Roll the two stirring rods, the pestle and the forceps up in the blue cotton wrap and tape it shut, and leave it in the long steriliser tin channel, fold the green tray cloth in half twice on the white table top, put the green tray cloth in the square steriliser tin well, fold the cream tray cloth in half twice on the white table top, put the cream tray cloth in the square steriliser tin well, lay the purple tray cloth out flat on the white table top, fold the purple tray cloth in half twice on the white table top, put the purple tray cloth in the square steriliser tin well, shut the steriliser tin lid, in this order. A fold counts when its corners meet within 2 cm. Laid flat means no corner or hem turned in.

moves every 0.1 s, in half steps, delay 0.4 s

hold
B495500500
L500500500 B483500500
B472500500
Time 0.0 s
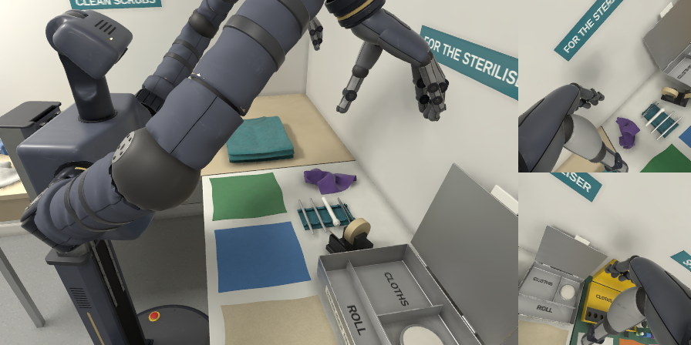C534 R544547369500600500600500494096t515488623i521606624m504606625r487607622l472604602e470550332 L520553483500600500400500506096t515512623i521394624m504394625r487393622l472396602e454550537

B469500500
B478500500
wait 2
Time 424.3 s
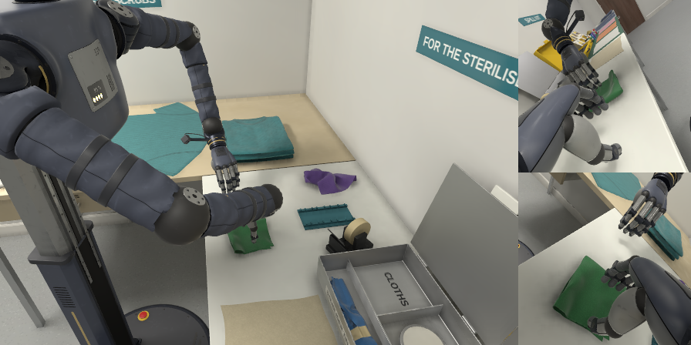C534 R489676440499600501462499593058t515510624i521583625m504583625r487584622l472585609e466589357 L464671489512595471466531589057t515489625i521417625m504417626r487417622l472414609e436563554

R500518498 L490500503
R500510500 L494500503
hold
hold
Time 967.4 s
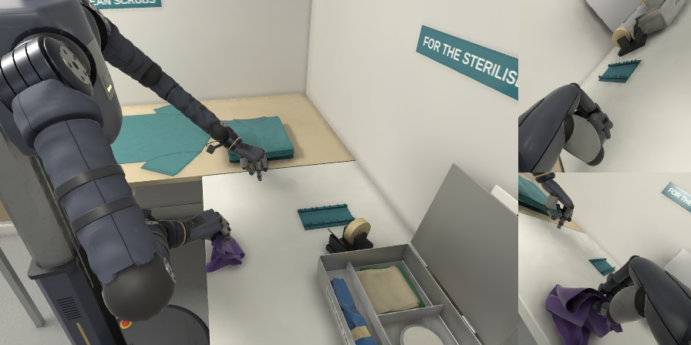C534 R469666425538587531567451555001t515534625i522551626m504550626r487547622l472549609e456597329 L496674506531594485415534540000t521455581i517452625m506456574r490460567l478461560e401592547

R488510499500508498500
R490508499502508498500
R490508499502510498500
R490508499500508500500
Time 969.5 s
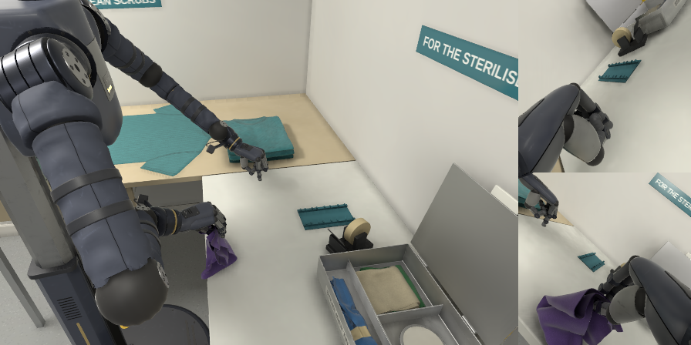C534 R468657423540588525575453546001t515534625i522551626m504550626r487547622l472549609e454598329 L496674506531594485415534540000t521455581i517452625m506456574r490460567l478461560e401592547

R487460489498500502500
R483468490
R479476488
R475486489500500502500
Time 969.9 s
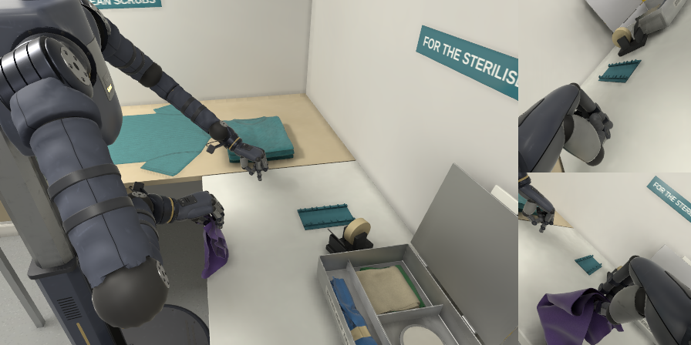C534 R466648422537590523576456547001t515534625i522551626m504550626r487547622l472549609e456594325 L496674506531594485415534540000t521455581i517452625m506456574r490460567l478461560e401592547

R473496491
R473500493
R475500493
R479502492
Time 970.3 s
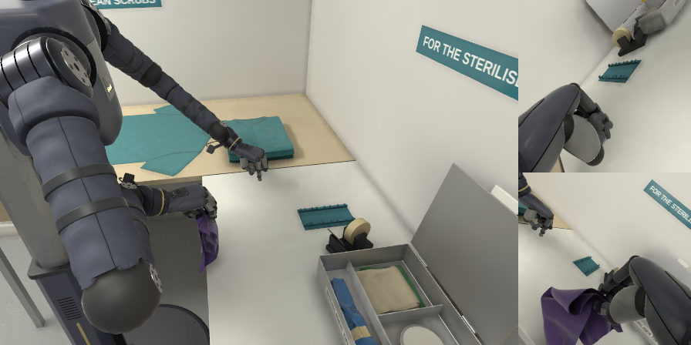C534 R462641419537590523577457548001t515534625i522551626m504550626r487547622l472549609e454591322 L496674506531594485415534540000t521455581i517452625m506456574r490460567l478461560e401592547

R483506494e498504502
R492510497
R498510500
R498506500
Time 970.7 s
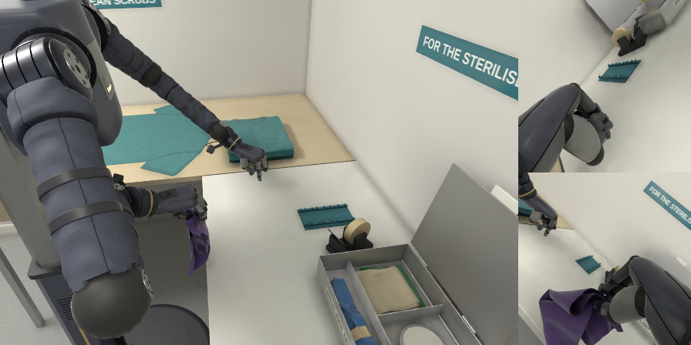C534 R457641417536590523577457548001t515534625i522551626m504550626r487547622l472549609e451592321 L496674506531594485415534540000t521455581i517452625m506456574r490460567l478461560e401592547

hold
R500500500498500500500
hold
R500500500
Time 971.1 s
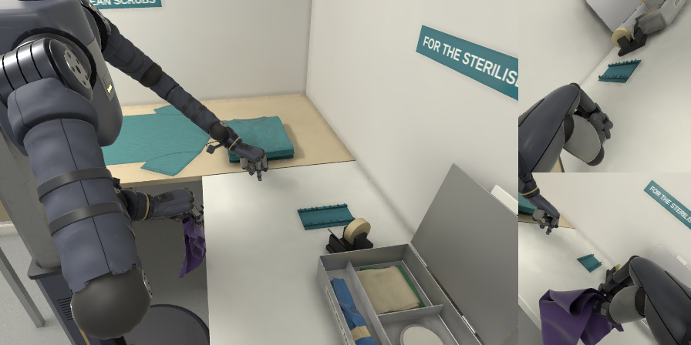C534 R455643417536590523577457548001t515534625i522551626m504550626r487547622l472549609e451593321 L496674506531594485415534540000t521455581i517452625m506456574r490460567l478461560e401592547

hold
hold
hold
R500512500
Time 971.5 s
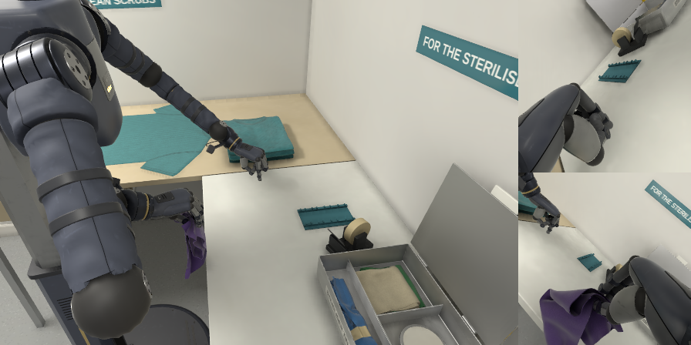C534 R455643417536591522577458548001t515534625i522551626m504550626r487547622l472549609e451593321 L496674506531594485415534540000t521455581i517452625m506456574r490460567l478461560e401592547

R502522500
R502528500
R502530500
R502530500
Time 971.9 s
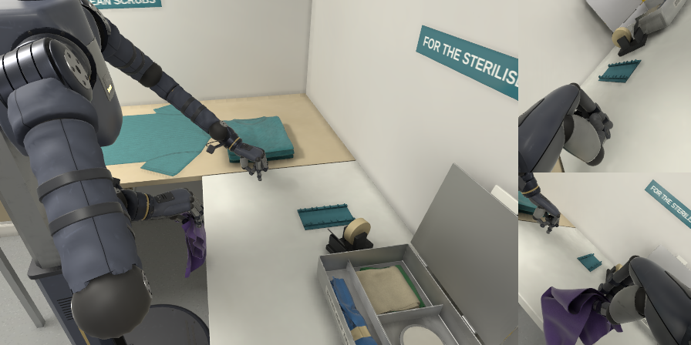C534 R455643417536591522577458548001t515534625i522551626m504550626r487547622l472549609e451593321 L496674506531594485415534540000t521455581i517452625m506456574r490460567l478461560e401592547

R502528500
R506524501500496500500
R510522503500494500500
R515518505500492500500
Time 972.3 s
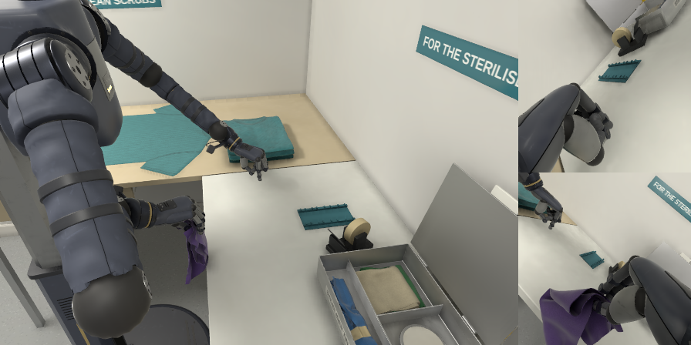C534 R455650417536591522577458548001t515534625i522551626m504550626r487547622l472549609e450594322 L496674506531594485415534540000t521455581i517452625m506456574r490460567l478461560e401592547

R515516505500490500500
R517514504500490500500e518490502
R515512505500492500500
R512508503500492500500
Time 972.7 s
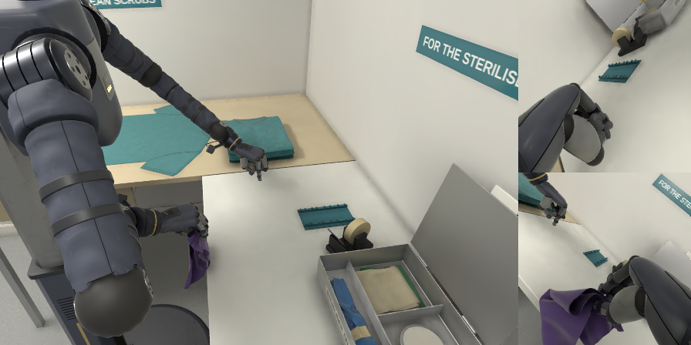C534 R457655417535591523575458550001t515534625i522551626m504550626r487547622l472549609e451595323 L496674506531594485415534540000t521455581i517452625m506456574r490460567l478461560e401592547

R510504503500492500500
R510502503500492500500
R510502501502492500500
R510502501502490500500
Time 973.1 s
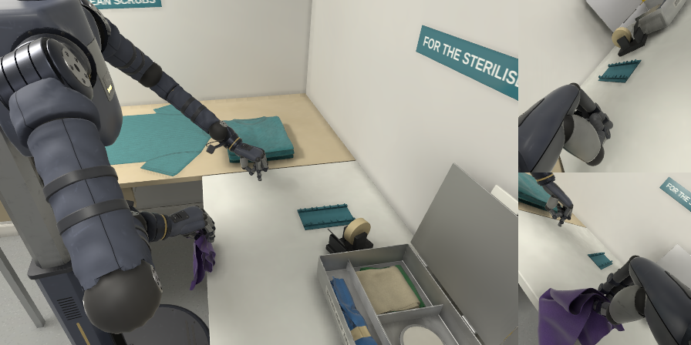C534 R460658419534591526572457555001t515534625i522551626m504550626r487547622l472549609e454593323 L496674506531594485415534540000t521455581i517452625m506456574r490460567l478461560e401592547

R510500503500490500500
R508500503500492500500
R508500503500492500500
R510500503500492500500
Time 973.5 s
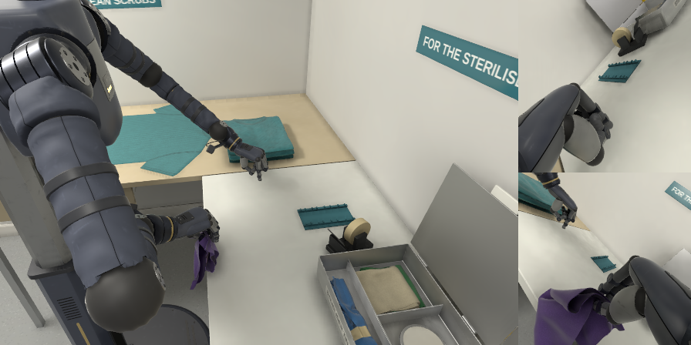C534 R463659419532590529568457560001t515534625i522551626m504550626r487547622l472549609e455591322 L496674506531594485415534540000t521455581i517452625m506456574r490460567l478461560e401592547

R510502503502492500500
R508502503502492500500
R510500503500492498500
R510500503500492498500
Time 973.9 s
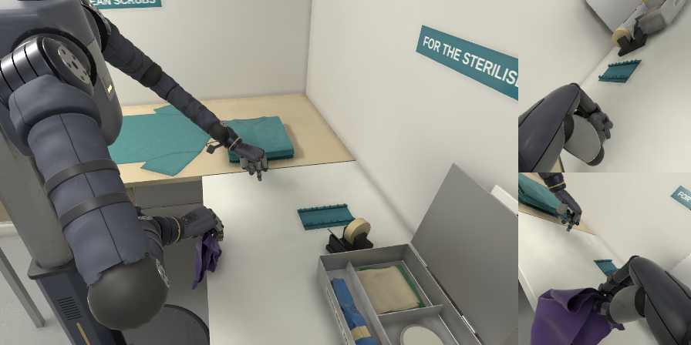C534 R465659420530590531563457564001t516534625i522551626m504550626r487547622l472549609e457589321 L496674506531594485415534540000t521455581i517452625m506456574r490460567l478461560e401592547

R510502501500492500500
R512502503500492500500
R515500505502492500500
R517502504502492500500
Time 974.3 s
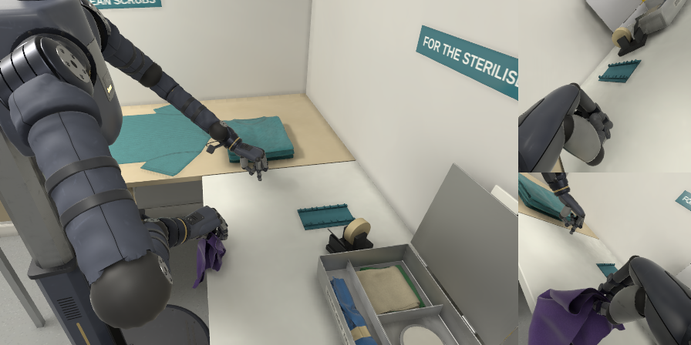C534 R467659421529590533559456568001t516534625i522551626m504550626r487547622l472549609e459587321 L496674506531594485415534540000t521455581i517452625m506456574r490460567l478461560e401592547

R519504504500492500500e515490505
R521504504500494500500
R521504504500494500500
R521504504502494500500
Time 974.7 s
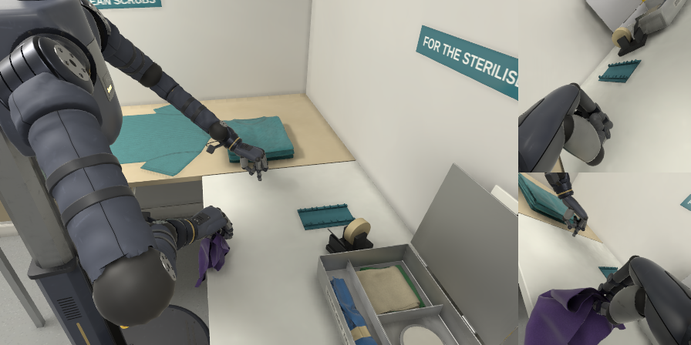C534 R470660421527590535555456571001t516534625i522551626m504550626r487547622l472549609e460585320 L496674506531594485415534540000t521455581i517452625m506456574r490460567l478461560e401592547

R521504504502494498500
R521504504500494498500
R517502504500494500500
R510502503
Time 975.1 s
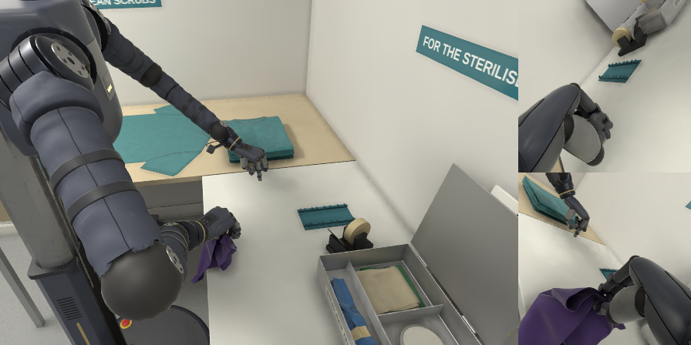C534 R474661422525589537551455574001t516534625i522551626m504550626r487547622l472549609e463583321 L496674506531594485415534540000t521455581i517452625m506456574r490460567l478461560e401592547

hold
hold
hold
hold
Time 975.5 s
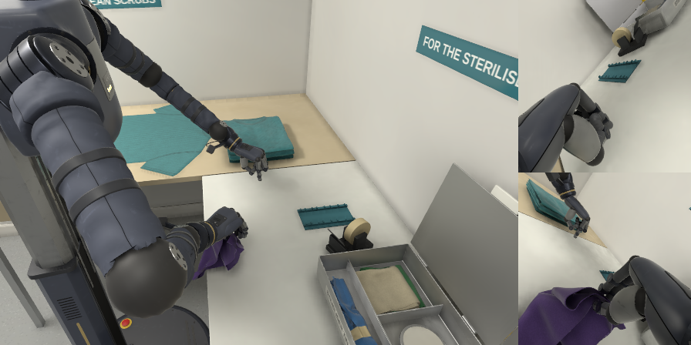C534 R478662423524589538547455575001t516534625i522551626m504550626r487547622l472549609e464583322 L496674506531594485415534540000t521455581i517452625m506456574r490460567l478461560e401592547

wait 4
R506500501
R510502503
R508506503502500500500
R504508502502502498500
R498510500502504498500
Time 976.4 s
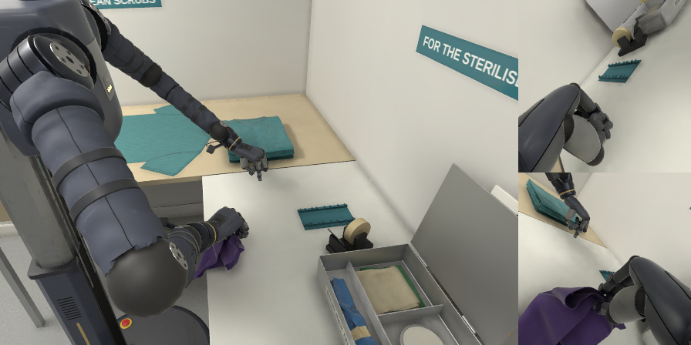C534 R478662423524589538548455575001t516534625i522551626m504550626r487547622l472549609e464583322 L496674506531594485415534540000t521455581i517452625m506456574r490460567l478461560e401592547

R492508499502506498500
R486506497502508500500
R482504498500508500500
R482502500500508500500
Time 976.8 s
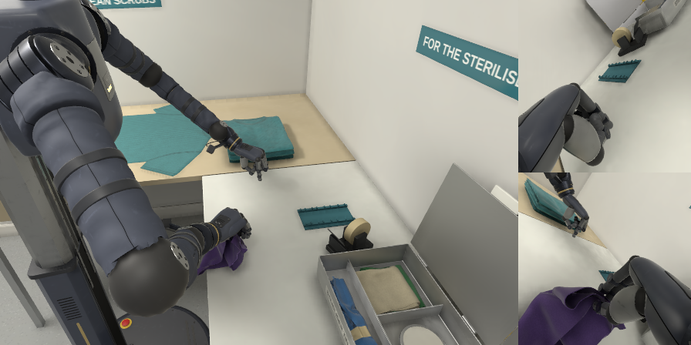C534 R480663424525589539548454575001t516534625i522551626m504550626r487547622l472549609e464584323 L496674506531594485415534540000t521455581i517452625m506456574r490460567l478461560e401592547

R482502500500508500500
R482502500500508500500e497510506
R484502500500510500500
R486504499500510500500
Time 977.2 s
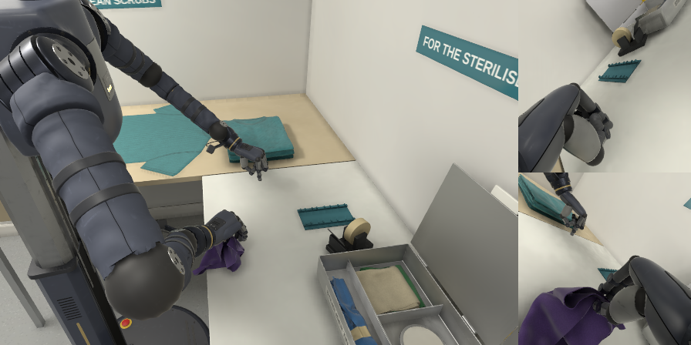C534 R477664423528588538551453572001t516534625i522551626m504550626r487547622l472549609e462586323 L496674506531594485415534540000t521455581i517452625m506456574r490460567l478461560e401592547

R486506499500508500500
R486506499502508498500
R486506499502508498500
R486506499500508500500
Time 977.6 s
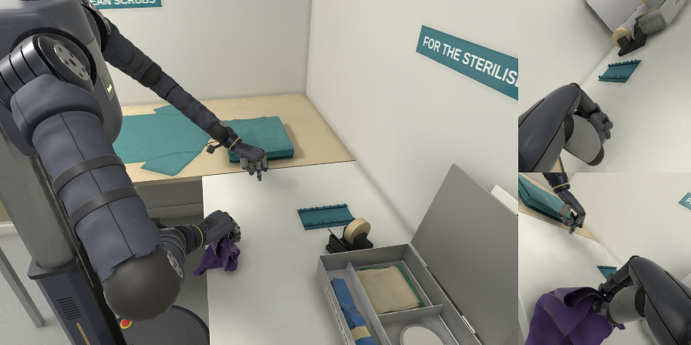C534 R474665423530588537556453568001t516534625i522551626m504550626r487547622l472549609e461589324 L496674506531594485415534540000t521455581i517452625m506456574r490460567l478461560e401592547

R488506499500508500500
R488506499502510498500
R488506499502510498500
R486506499500508500500
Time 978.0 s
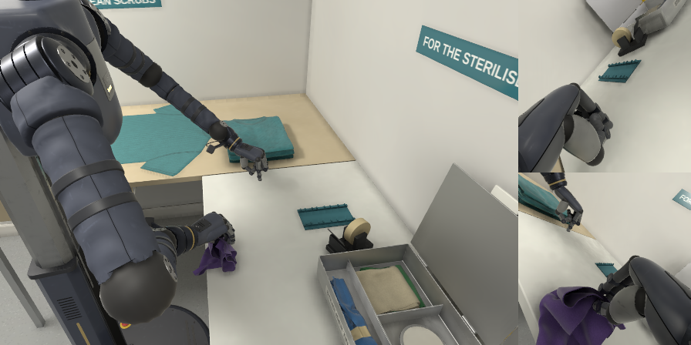C534 R471666423533587535560452564001t516534625i522551626m504550626r487547622l472549609e458592325 L496674506531594485415534540000t521455581i517452625m506456574r490460567l478461560e401592547

R486506499500508500500
R486506499502508498500
R488506499502508498500
R488508499502508498500
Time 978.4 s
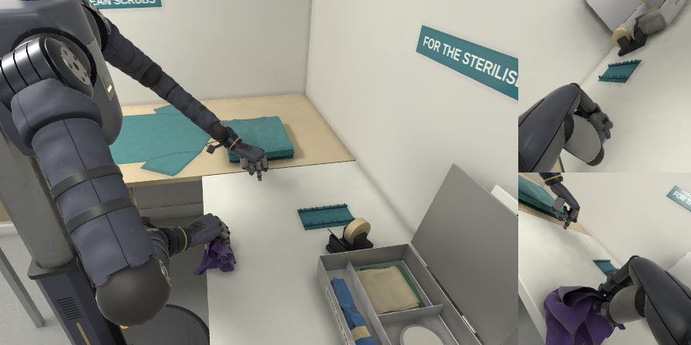C534 R468667423536587533564451559001t515534625i522551626m504550626r487547622l472549609e456595327 L496674506531594485415534540000t521455581i517452625m506456574r490460567l478461560e401592547

R490508499502510498500
R488508499500510498500
R488508501500508498500
R490508499502508498500
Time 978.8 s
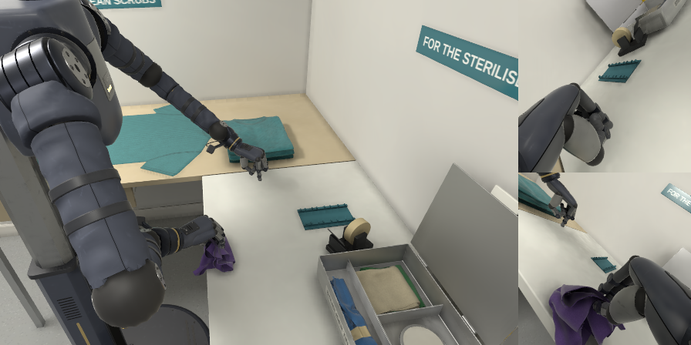C534 R465669423539586532567450555001t515534625i522551626m504550626r487547622l472549609e453598328 L496674506531594485415534540000t521455581i517452625m506456574r490460567l478461560e401592547

R490508499502508498500e493512513
R488508499502508498500
R490510499502508498500
R490510499500508500500
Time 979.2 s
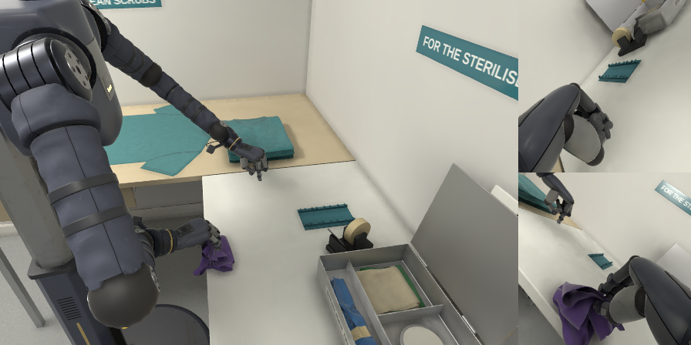C534 R463670423542586530570448550001t515534625i522551626m504550626r487547622l472549609e449602330 L496674506531594485415534540000t521455581i517452625m506456574r490460567l478461560e401592547

R490508499500508500500
R490508499502508498500
R490508501502508498500
R490508501502508498500
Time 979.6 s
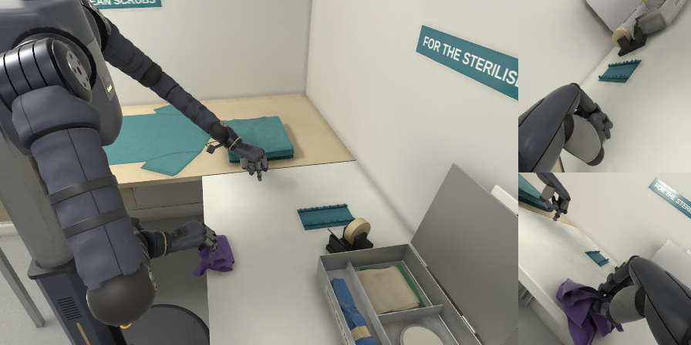C534 R461672422546584528572446545001t515534625i522551626m504550626r487547622l472549609e447605333 L496674506531594485415534540000t521455581i517452625m506456574r490460567l478461560e401592547

R490510499500508498500
R490510499500506498500
R492510499500506498500
R492510501502506498500
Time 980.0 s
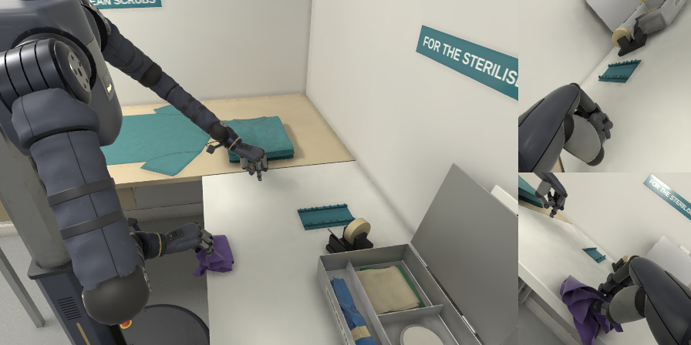C534 R459674422548584526574445540001t515534625i522551626m504550626r487547622l472549609e444607335 L496674506531594485415534540000t521455581i517452625m506456574r490460567l478461560e401592547

R492510501502506498500
R492508499500506500500
R490508499500506500500
R492508499500508498500
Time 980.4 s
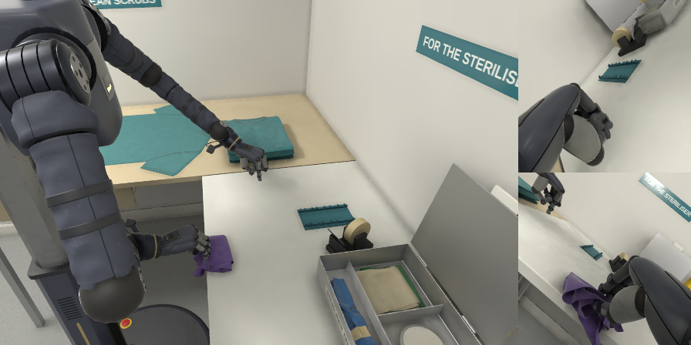C534 R457676422551583524575444536001t515534625i522551626m504550626r487547622l472549609e441610337 L496674506531594485415534540000t521455581i517452625m506456574r490460567l478461560e401592547

R492508501500506498500
hold
hold
hold
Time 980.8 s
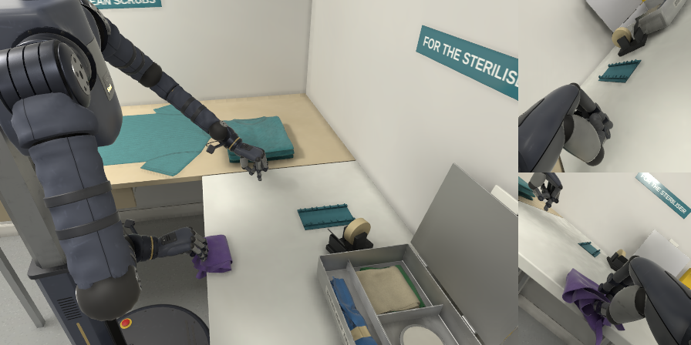C534 R455678422552582522576443532001t515534625i522551626m504550626r487547622l472549609e438612340 L496674506531594485415534540000t521455581i517452625m506456574r490460567l478461560e401592547

hold
R506490499500498502500
R514478499498496504500
R518470498498494504500
R518466500498492504500
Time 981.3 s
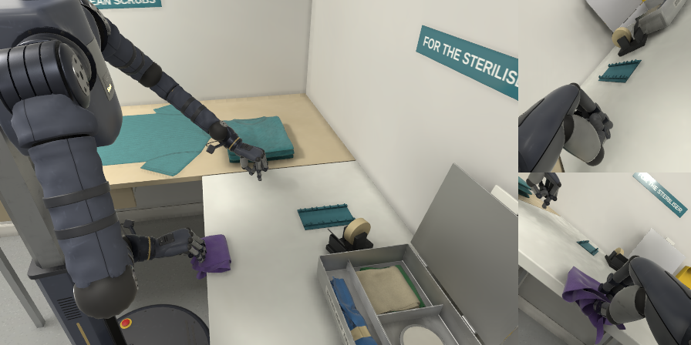C534 R454679422554582520576443530001t515534625i522551626m504550626r487547622l472549609e436613341 L496674506531594485415534540000t521455581i517452625m506456574r490460567l478461560e401592547

R518464500499492506500e532478477
R518464500499492506500e532476479
R516462498496492504500
R512460497496492504500
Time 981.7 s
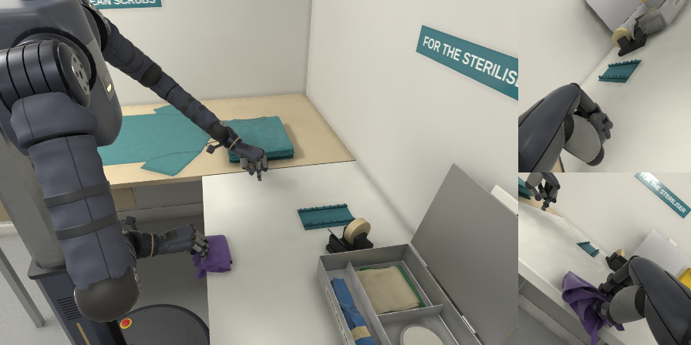C534 R456675422551583521577445532001t515534625i522551626m504550626r487547622l472549609e439610338 L496674506531594485415534540000t521455581i517452625m506456574r490460567l478461560e401592547

R510460495498492504500
R510458495498490504500
R508458495496492504500
R508458495498492504500
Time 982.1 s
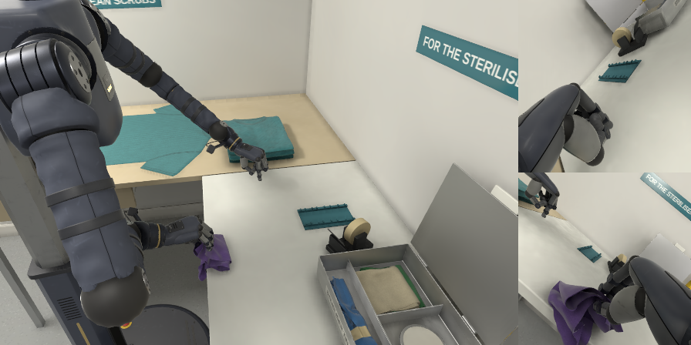C534 R460667422546586523577449538001t515534625i522551626m504550626r487547622l472549609e445605333 L496674506531594485415534540000t521455581i517452625m506456574r490460567l478461560e401592547

R504460496498494504500
R499462494498496504500e515478486
R495462494498498502500
R491464493498500502500
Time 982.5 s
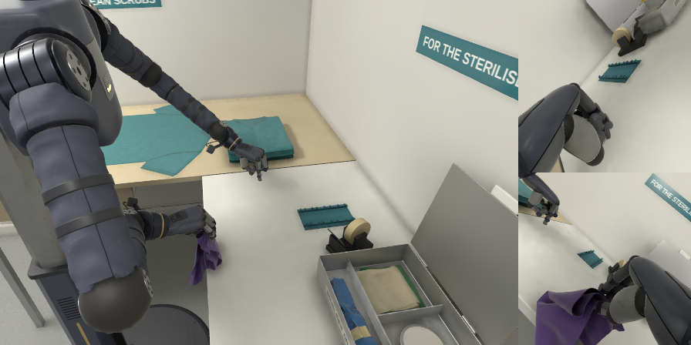C534 R462658421541588524576452544001t515534625i522551626m504550626r487547622l472549609e449599327 L496674506531594485415534540000t521455581i517452625m506456574r490460567l478461560e401592547

R489464493498500502500
R489466493498500502500
R485476491
R481486492500500502500
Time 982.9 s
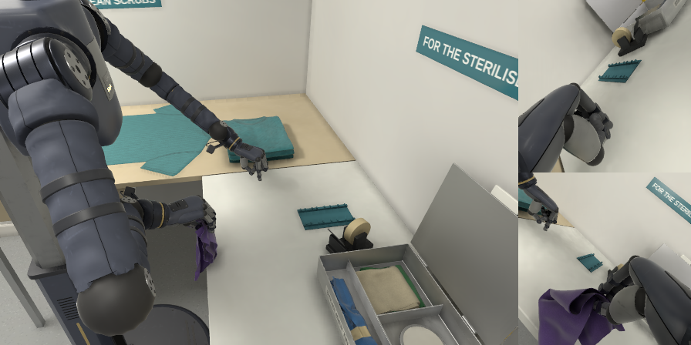C534 R462650420538589524576455547001t515534625i522551626m504550626r487547622l472549609e451595323 L496674506531594485415534540000t521455581i517452625m506456574r490460567l478461560e401592547

R479494492
R481500494
R488506497
R492512499
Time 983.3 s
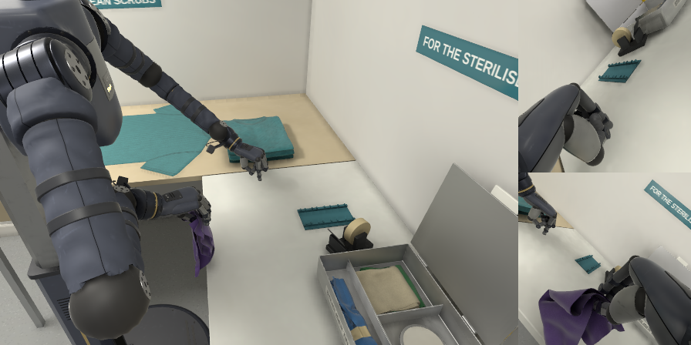C534 R459643418537590523576457548001t515534625i522551626m504550626r487547622l472549609e450593321 L496674506531594485415534540000t521455581i517452625m506456574r490460567l478461560e401592547

R498512500
R500510500
hold
hold
